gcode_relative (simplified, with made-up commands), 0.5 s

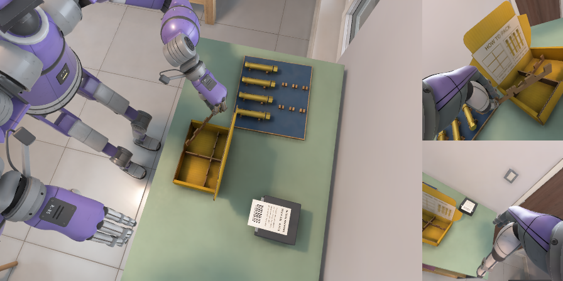R 435 -284 376, 0 0 -100, 100 0 0, 96, tips 15 -12 123, 21 106 124, 4 106 125, -13 107 122. L 489 113 105, 13 -4 -99, -96 25 -14, 0, tips 15 -38 124, 24 -53 125, 6 -53 125, -10 -43 56. Base. Camera 652 -227 912, -15 28 -95, 91 40 -3

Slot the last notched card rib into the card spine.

T2 G91 G1 X-4.6 Y-75.9 Z-10.4 A0.3 B1.3 C19.0 S0.0
